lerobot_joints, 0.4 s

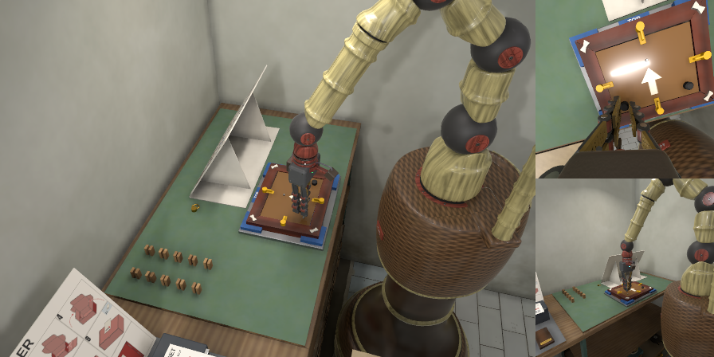R joints 2 -1 41 111 0 28 33, 440 -14 93, 0 0 -100, -57 -82 0, 15. Torso joints 297. Base. Camera 576 845 1035, -3 -72 -69, -100 7 -3
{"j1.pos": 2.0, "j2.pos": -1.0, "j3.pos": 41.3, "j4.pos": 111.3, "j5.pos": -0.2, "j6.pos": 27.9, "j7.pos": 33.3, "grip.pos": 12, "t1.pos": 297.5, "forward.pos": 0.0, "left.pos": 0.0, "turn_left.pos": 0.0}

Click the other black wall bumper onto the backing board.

{"j1.pos": 1.6, "j2.pos": 0.0, "j3.pos": 41.9, "j4.pos": 111.0, "j5.pos": 0.1, "j6.pos": 27.2, "j7.pos": 33.9, "grip.pos": 0, "t1.pos": 297.5, "forward.pos": 0.1, "left.pos": -0.1, "turn_left.pos": 0.0}
